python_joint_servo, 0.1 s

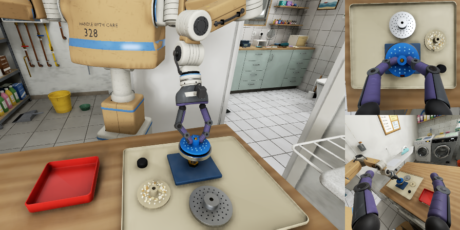R joints 89 34 -38 132 -64 -11 -127, 366 -10 508, 43 88 -21, 83 -47 -31, 126, tips 0 -74 146, 0 74 147. L joints 104 57 -119 115 -66 -27 -101, 427 412 111, 40 18 -90, 41 -91 0, 16, tips 0 16 145, 0 -17 146. Torso joints 540. Base. Camera 830 407 398, -87 -13 -47, -17 99 3
right.servo_j([1.553, 0.599, -0.663, 2.310, -1.121, -0.200, -2.220])
right.gripper.move(0.126)
right.move_thumb(0.000, -0.074, 0.146)
right.move_index(0.000, 0.074, 0.147)
left.servo_j([1.814, 1.004, -2.083, 2.009, -1.146, -0.472, -1.765])
left.gripper.move(0.016)
left.move_thumb(0.000, 0.016, 0.145)
left.move_index(0.000, -0.017, 0.146)
torso.move(0.540)
base.move(0.000, 0.000, 0.000)

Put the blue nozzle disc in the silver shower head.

left.servo_j([1.800, 1.003, -2.086, 2.003, -1.131, -0.482, -1.772])
left.gripper.move(0.001)
left.move_thumb(0.000, 0.002, 0.140)
left.move_index(0.000, 0.003, 0.137)
